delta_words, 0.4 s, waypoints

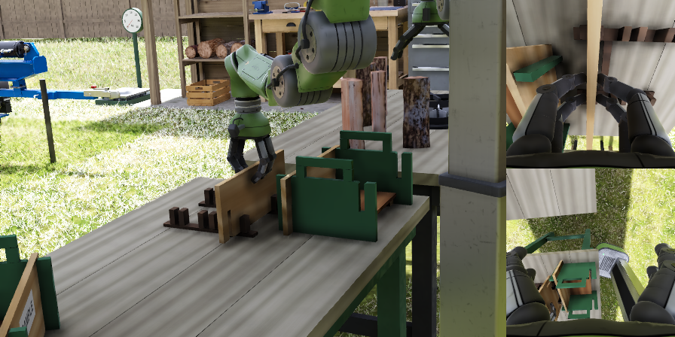R 445 263 1931, 0 100 0, 86 0 -51, 126, tips 19 -94 133, 18 95 133, -18 94 133, -18 -95 133. L -29 466 1659, 0 100 0, -89 1 46, 11, tips 18 14 147, 18 -13 147, -18 -13 147, -18 16 147. Base. Camera 583, -2 26 96, 100 6 0

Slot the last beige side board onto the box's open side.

R right 0t500499499i500500500m500500500 L right 0 close 11t500495499i500506498m500507498r500492499 B499500500
